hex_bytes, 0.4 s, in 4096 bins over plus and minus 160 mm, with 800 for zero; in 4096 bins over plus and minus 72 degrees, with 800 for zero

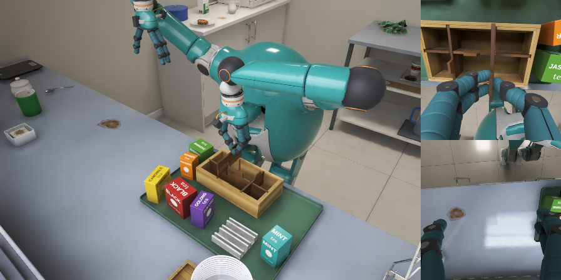R -212 383 1032, 0 100 0, 76 0 -65, 126, tips 0 -75 146, 12 74 147, -12 74 147. L 58 556 729, 5 100 -4, -74 6 67, 0, tips 0 9 145, 12 -7 146, -12 -7 147. Base. Camera 688, -1 59 81, 100 2 0

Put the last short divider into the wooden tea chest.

80080080080080080000080080080080080080080080080080480583580B81C81DFF280080080080080080080080E7F5800800800
